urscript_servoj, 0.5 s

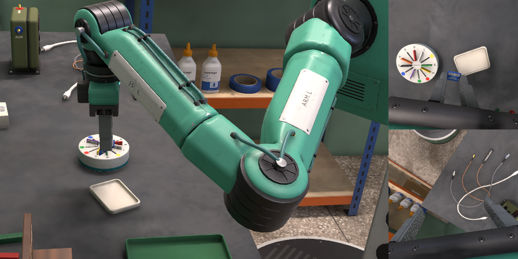R joints 106 3 -74 73 -79 110 -106, 573 75 1106, 0 0 -100, 0 100 0, 110. L joints -47 67 65 121 87 -114 50, 311 576 892, -4 -3 -100, -62 78 1, 23. Torso joints 509. Camera -323 1339 1462, 45 -75 -48, -83 -55 9
servoj([1.8490, 0.0567, -1.2951, 1.2688, -1.3795, 1.9236, -1.8565]) # right
rq_move(0) # right
servoj([-0.8172, 1.1712, 1.1407, 2.1196, 1.5104, -1.9821, 0.8790]) # left
rq_move(201) # left
set_torso([0.509])

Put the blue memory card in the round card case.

servoj([1.8495, 0.0570, -1.2945, 1.2702, -1.3787, 1.9239, -1.8552]) # right
servoj([-0.7998, 1.3826, 0.9922, 1.9029, 1.8258, -1.9421, 1.1913]) # left
rq_move(212) # left
